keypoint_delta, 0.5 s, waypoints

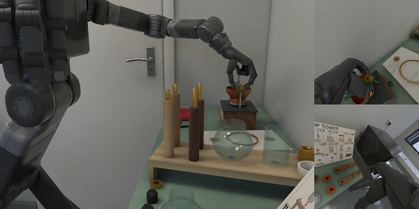R -111 28 278, 0 100 0, 36 0 -93, 96, tips 15 -12 123, 21 106 124, 4 106 125, -13 107 122, -28 104 102. L 293 191 943, 4 100 4, -99 3 15, 31, tips 15 -24 124, 24 -70 125, 6 -70 125, -10 -40 66, -22 -39 60. Base. Camera 377, -1 26 96, 100 3 0

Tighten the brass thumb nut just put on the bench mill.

R500500499 L510500496507500451466499559t500500500m500499500r500500500l500500500 B500500500
